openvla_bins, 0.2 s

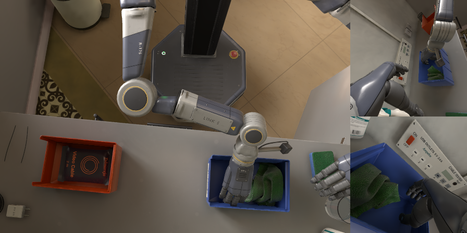R 179 210 982, -10 34 93, -10 93 -35, 49, tips 15 15 125, 21 79 125, 4 79 125, -12 80 122, -27 82 109. L 379 129 768, 0 41 91, 90 -40 18, 96, tips 15 12 123, 21 -106 124, 4 -106 125, -13 -107 122, -28 -104 102. Camera 1067, 0 -19 -98

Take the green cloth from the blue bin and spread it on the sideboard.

129 131 140 128 128 128 131 128 128 128 128 128 128 128 128 128 128 128 128 128 128 128 128 128 128 128 128 128 255 128 128 128 128 128 128 128 128 128 128 128 128 128 128 128
